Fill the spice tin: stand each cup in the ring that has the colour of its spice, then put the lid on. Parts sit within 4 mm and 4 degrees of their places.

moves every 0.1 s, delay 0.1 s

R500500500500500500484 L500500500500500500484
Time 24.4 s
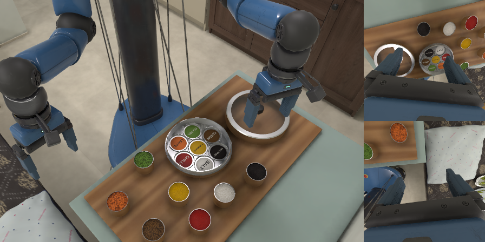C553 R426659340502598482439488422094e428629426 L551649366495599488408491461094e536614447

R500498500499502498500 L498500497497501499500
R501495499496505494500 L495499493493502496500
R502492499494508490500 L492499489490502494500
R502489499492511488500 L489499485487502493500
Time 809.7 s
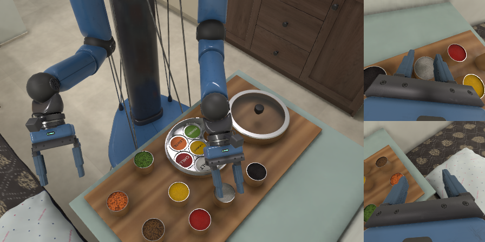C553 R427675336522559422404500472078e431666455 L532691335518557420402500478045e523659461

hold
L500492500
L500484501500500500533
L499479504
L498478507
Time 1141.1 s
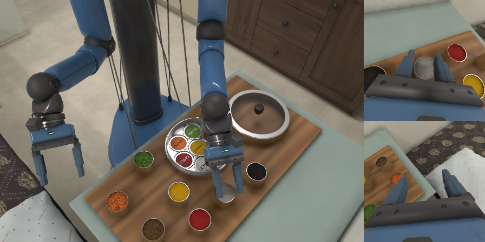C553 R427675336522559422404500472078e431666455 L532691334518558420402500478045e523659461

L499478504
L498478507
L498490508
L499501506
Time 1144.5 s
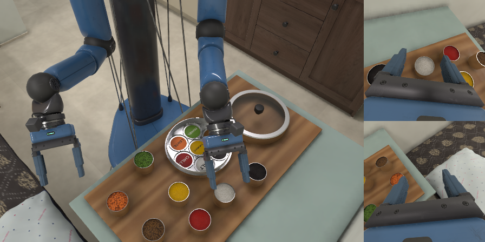C553 R427675336522559422404500472078e431666455 L531684338518558420402500478078e523660464

L501511495
L501513494
L501513494
L501509496
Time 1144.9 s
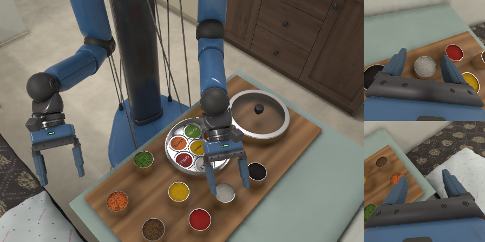C553 R427675336522559422404500472078e431666455 L532689336518558420402500478078e523659463

L501505498500500500467
L500503499
L500502499
hold
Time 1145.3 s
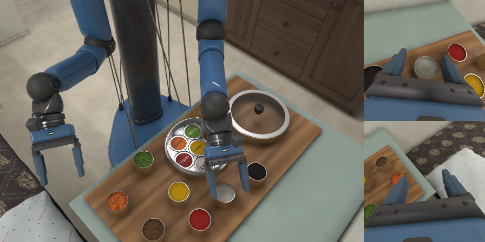C553 R427675336522559422404500472078e431666455 L532691335518558420403500478078e523659461

L500500500
hold
hold
hold
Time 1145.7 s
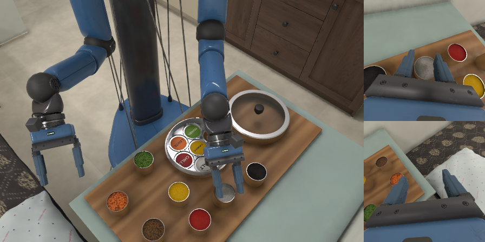C553 R427675336522559422404500472078e431666455 L532691335518558420402500478045e523659461

hold
L500492501
L500484501500500500533
L499479504
L498478507
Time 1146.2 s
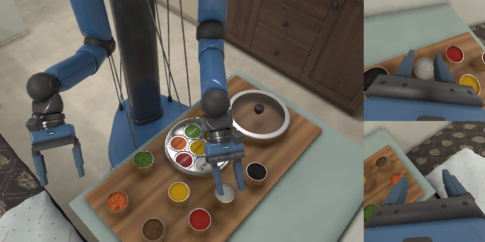C553 R427675336522559422404500472078e431666455 L532687335518558420403500478045e523659461

L498489508
L499501506
L500504503
hold
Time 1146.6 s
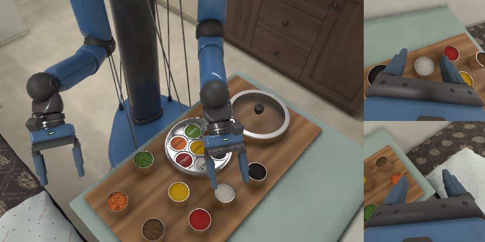C553 R427675336522559422404500472078e431666455 L531683338518558420402500478078e523660464

hold
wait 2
L500506497
L501513495
L502514494
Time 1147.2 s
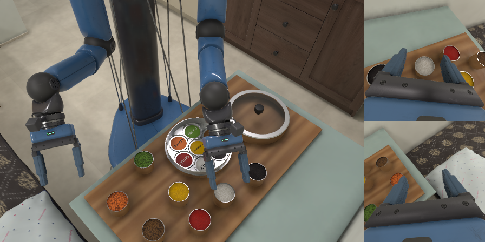C553 R427675336522559422404500472078e431666455 L531685337518558420403500478078e523660464

L501512494
L501509496
L500506498500500500467
L500503499
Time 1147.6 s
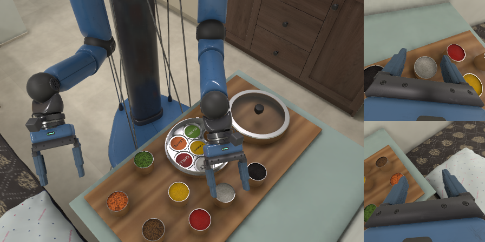C553 R427675336522559422404500472078e431666455 L532690335518558420402500478078e523659462

L500502499
hold
hold
hold
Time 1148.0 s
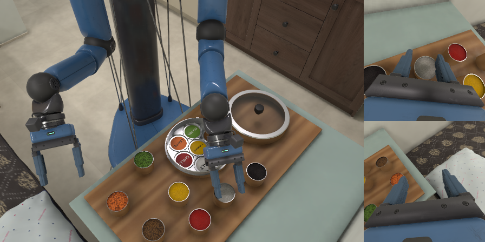C553 R427675336522559422404500472078e431666455 L532691335518558420403500478046e523659461

hold
hold
L500492500
L500484501500500500533
L499478504
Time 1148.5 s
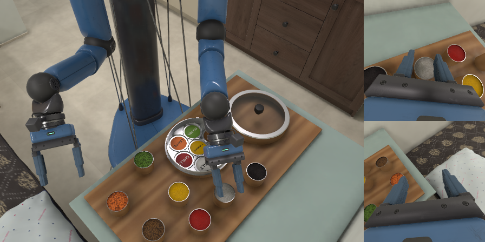C553 R427675336522559422404500472078e431666455 L532689334518558420402500478045e523659461

L498478507
L498489508
L499501506
L500504503
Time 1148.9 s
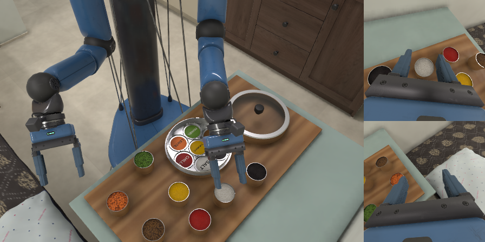C553 R427675336522559422404500472078e431666455 L531683337518558420402500478063e523659463

L500502501
hold
hold
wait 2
L501506497
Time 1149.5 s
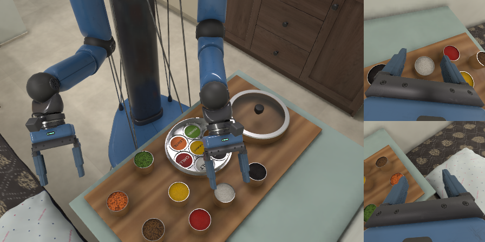C553 R427675336522559422404500472078e431666455 L531684338518558420403500478078e523660464

L501512495
L501514494
L501512494
L501509496
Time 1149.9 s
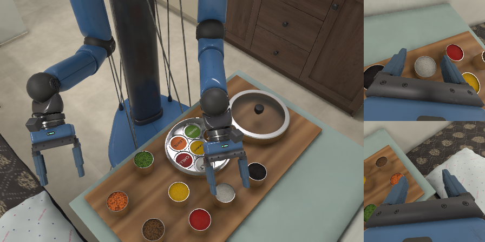C553 R427675336522559422404500472078e431666455 L532688336518558421403500478078e523659463

L501506498500500500467
L500503499
L500501499
hold
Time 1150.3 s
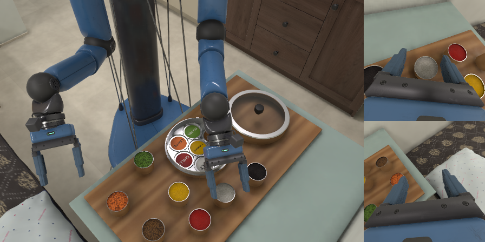C553 R427675336522559422404500472078e431666455 L532691335518558421403500478078e523659461

L500500500
hold
hold
hold
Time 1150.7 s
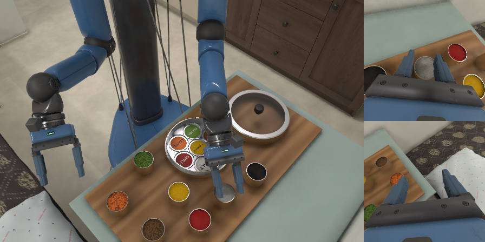C553 R427675336522559422404500472078e431666455 L532691335518558421403500478045e523659461

hold
L500492500
L500484501500500500533
L499479505
L498479508
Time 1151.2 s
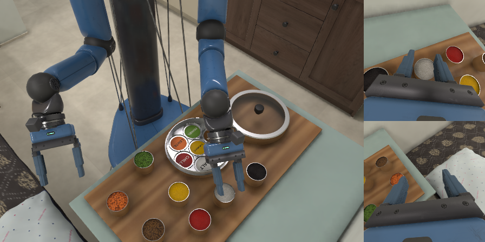C553 R427675336522559422404500472078e431666455 L532687335518558420403500478045e523659461

L498489508
L499500506
L500504503
hold
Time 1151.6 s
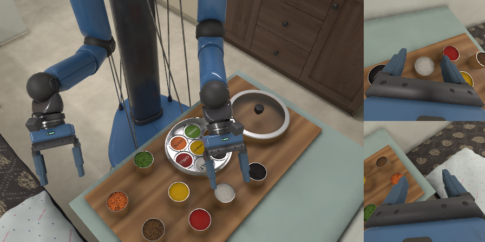C553 R427675336522559422404500472078e431666455 L531683338518558421403500478078e523660464

hold
hold
L500506497
L501512495
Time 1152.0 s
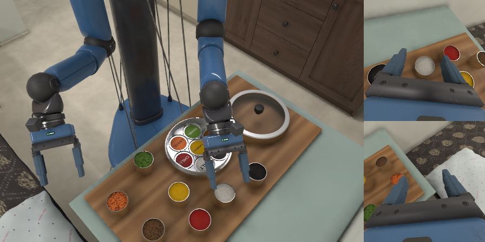C553 R427675336522559422404500472078e431666455 L531684338518558421403500478078e523660464

L501514494
L501513494
L501509496
L501505497500500500467
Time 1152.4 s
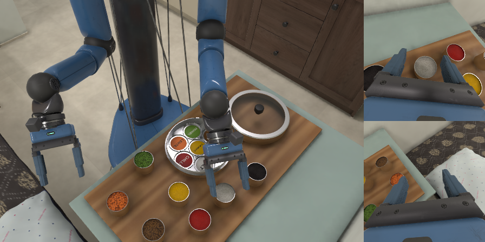C553 R427675336522559422404500472078e431666455 L532690335518558421403500478078e523659462

L500503499
L500502499
hold
hold
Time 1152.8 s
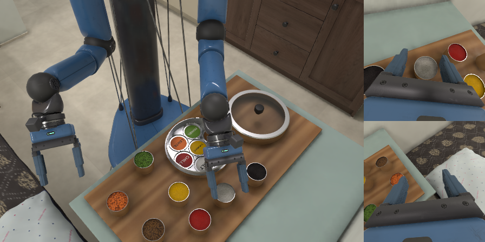C553 R427675336522559422404500472078e431666455 L532691334518558421403500478066e523659461

hold
hold
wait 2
L500492501
L500484501500500500533
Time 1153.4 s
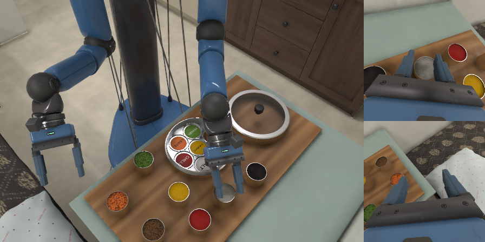C553 R427675336522559422404500472078e431666455 L532691334518558421403500478045e523659461

L499478504
L498478507
L498489508
L499501507
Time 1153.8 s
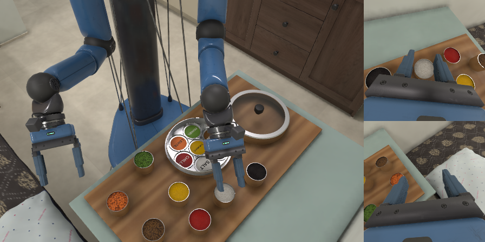C553 R427675336522559422404500472078e431666455 L531683336518558421403500478047e523659462

L500504504
L500502501
hold
hold
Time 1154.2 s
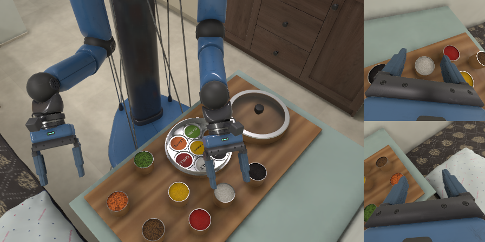C553 R427675336522559422404500472078e431666455 L531684338518558421403500478078e523660464

L500500500
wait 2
L501506497
L501512494
L501514494
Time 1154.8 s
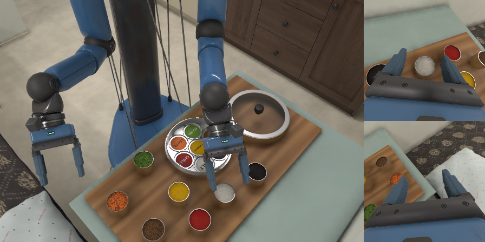C553 R427675336522559422404500472078e431666455 L531686337518558421403500478078e523660463

L501512495
L501509496
L501506497499500500467
L501503498
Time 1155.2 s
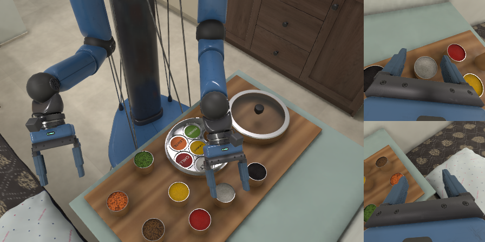C553 R427675336522559422404500472078e431666455 L532690335518558420403500478078e523659462

L500502499
hold
hold
hold
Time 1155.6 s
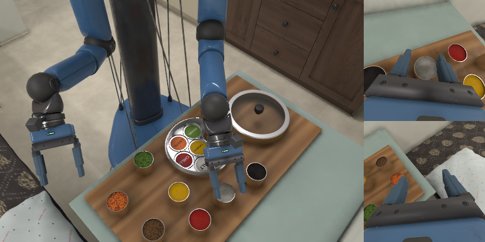C553 R427675336522559422404500472078e431666455 L532691334518557420403500478051e523659461

hold
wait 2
L500492501
L500484501500500500533
L499478504
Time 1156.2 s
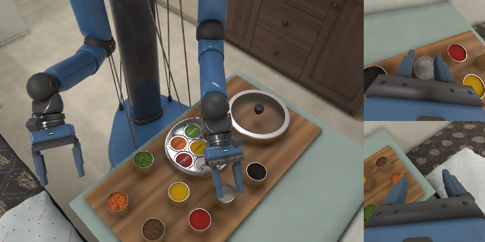C553 R427675336522559422404500472078e431666455 L532690335518557420403500478045e523659461

L498478507
L498489508
L499501506
L500504503
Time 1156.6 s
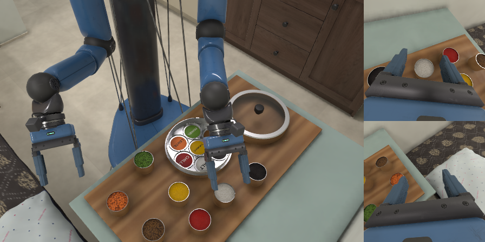C553 R427675336522559422404500472078e431666455 L531682337518557420403500478078e523659463

L500502501
hold
hold
L500506498
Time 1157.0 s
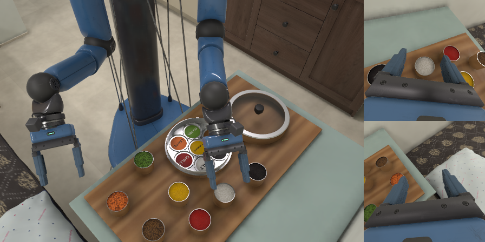C553 R427675336522559422404500472078e431666455 L531684338518557420403500478078e523660464

L501512495
L502514494
L501512494
L501509496
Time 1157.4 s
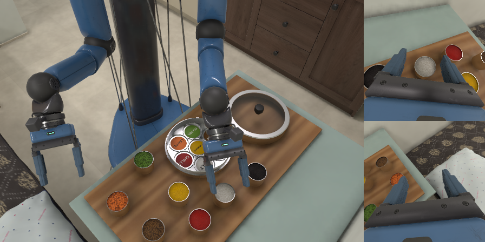C553 R427675336522559422404500472078e431666455 L532688336518557420403500478078e523659463

L500506497500500500467
L500503499
L500501499
hold
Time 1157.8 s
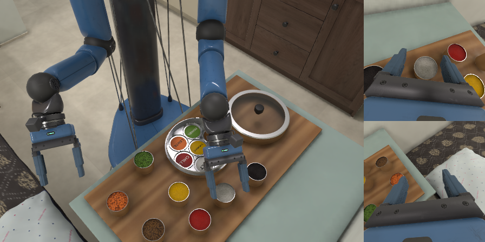C553 R427675336522559422404500472078e431666455 L532691335518557420403500478078e523659461

L500500500
hold
hold
hold
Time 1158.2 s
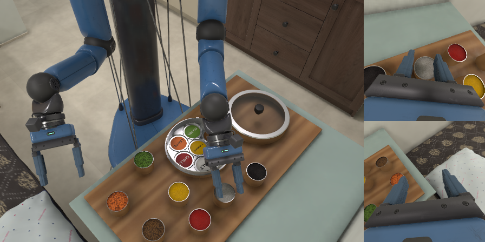C553 R427675336522559422404500472078e431666455 L532691334518557420403500478045e523659461

hold
L500492501
L500484501500500500533
L499479504
L498478507
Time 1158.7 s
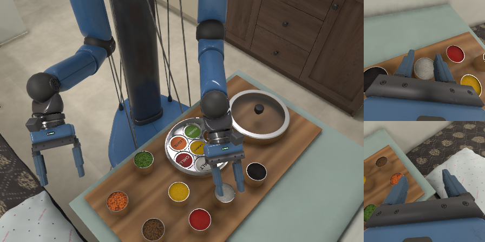C553 R427675336522559422404500472078e431666455 L532688335519557420403500478045e523659461

L498489508
L499501506
L500504503
hold
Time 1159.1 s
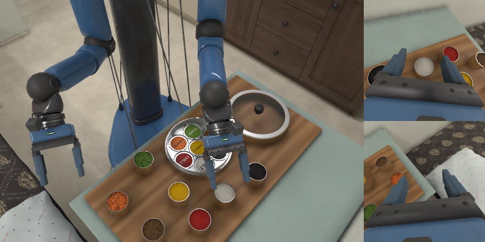C553 R427675336522559422404500472078e431666455 L531683338518557420403500478078e523660464

hold
L501507498
L501513495
L501514493
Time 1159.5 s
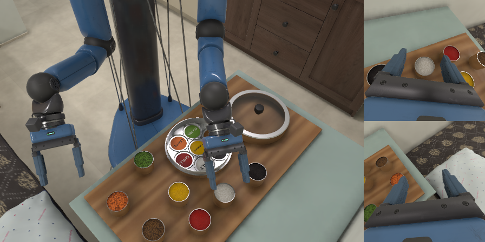C553 R427675336522559422404500472078e431666455 L531685337518558420403500478078e523660464

L501512494
L501509496
L501505498500500500467
L501503499
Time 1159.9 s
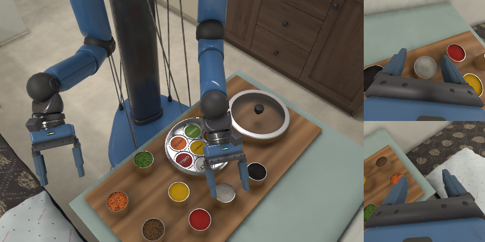C553 R427675336522559422404500472078e431666455 L532690335518557420403500478078e523659462

L500502499
hold
hold
hold
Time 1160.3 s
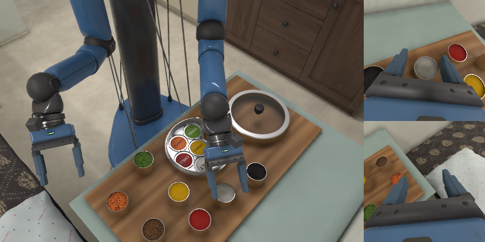C553 R427675336522559422404500472078e431666455 L532691334519557420403500478066e523659461

hold
hold
hold
L500492500
L500484501500500500533
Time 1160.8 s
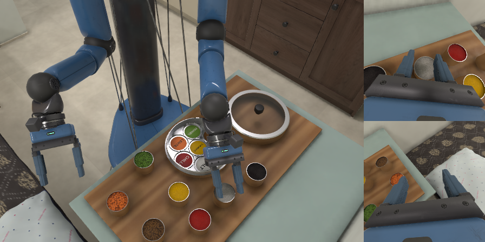C553 R427675336522559422404500472078e431666455 L532691334518557420403500478045e523659461

L499478504
L498478508
L498489508
L499501506
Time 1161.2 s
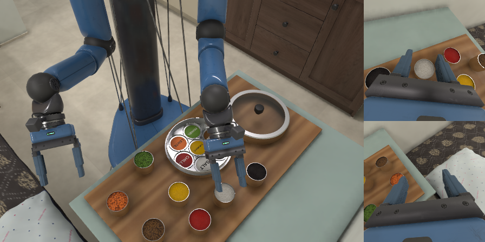C553 R427675336522559422404500472078e431666455 L531683336518558420403500478060e523659462

L500504503
L500502501
hold
hold
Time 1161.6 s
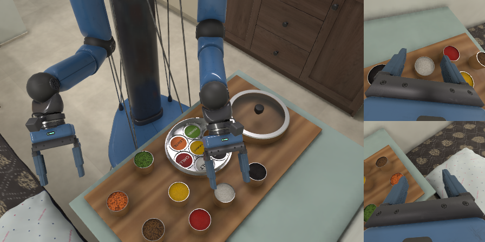C553 R427675336522559422404500472078e431666455 L531683338518557420403500478078e523660464

L501506498
L501513495
L501514493
L501512494
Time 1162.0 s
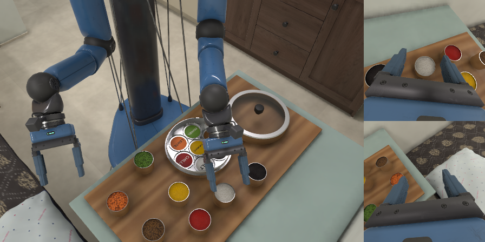C553 R427675336522559422404500472078e431666455 L531686337519558420403500478078e523660463

L501509496
L501506498500500500467
L500503499
L500501499
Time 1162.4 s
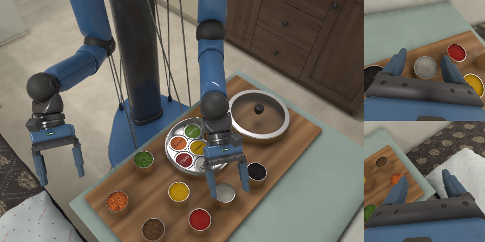C553 R427675336522559422404500472078e431666455 L532691335519558420403500478078e523659461

hold
L500500500
hold
hold
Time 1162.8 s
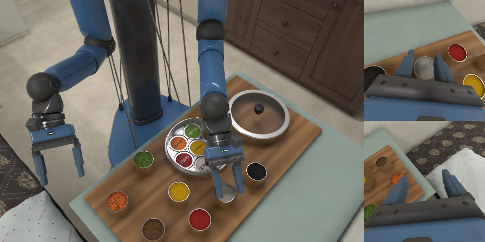C553 R427675336522559422404500472078e431666455 L532691334519558420403500478045e523659461

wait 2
L500492500
L500484501500500500533
L499478504
L498479508
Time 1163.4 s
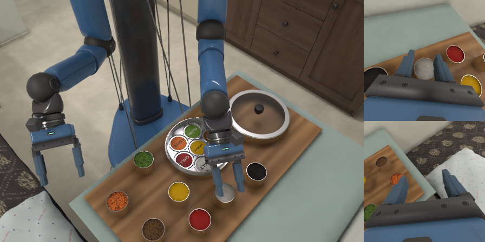C553 R427675336522559422404500472078e431666455 L532688335519558420403500478045e523659461

L498489508
L499501506
L500504503
hold
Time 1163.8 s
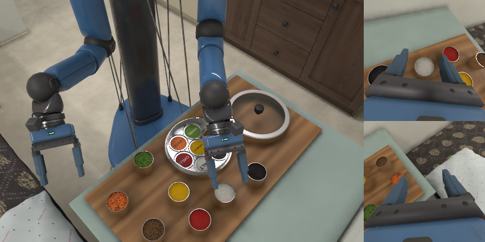C553 R427675336522559422404500472078e431666455 L531683338518558420403500478077e523660464

hold
hold
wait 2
L501506497
L501512494
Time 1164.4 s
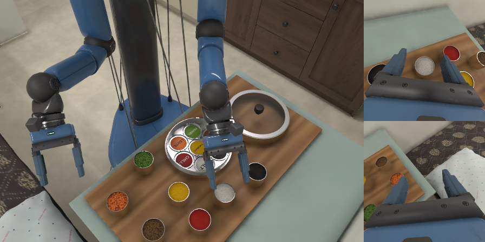C553 R427675336522559422404500472078e431666455 L531684338519558420403500478078e523660464

L501514494
L501512495
L501509496
L501506497500501500467
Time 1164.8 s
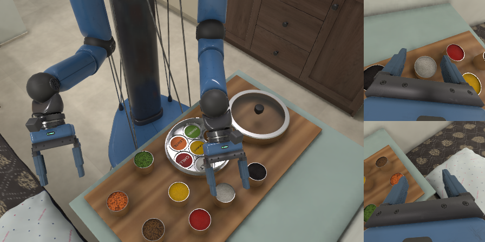C553 R427675336522559422404500472078e431666455 L532689335519558420403500478078e523659462

hold
L500501499
hold
hold
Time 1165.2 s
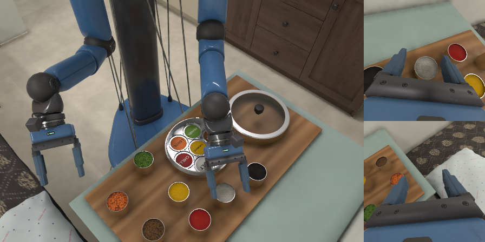C553 R427675336522559422404500472078e431666455 L532691334518558420402500478078e523659461

L500500501
hold
hold
hold
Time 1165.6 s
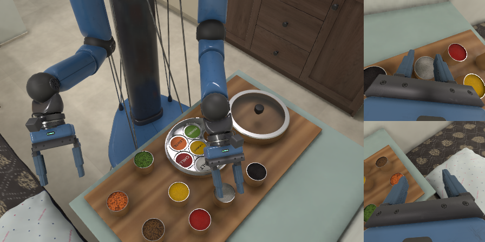C553 R427675336522559422404500472078e431666455 L532691335518558420402500478045e523659461

L499492500
L499484501500500500533
L499479504
L499478507
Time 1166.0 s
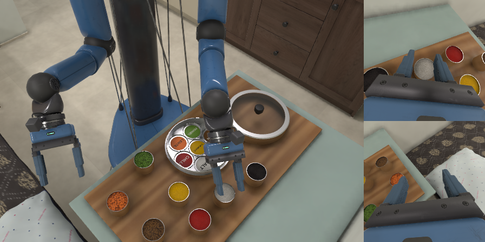C553 R427675336522559422404500472078e431666455 L532687335518558420402500478045e523659461

L498489508
L498501506
L499504503
L500502501
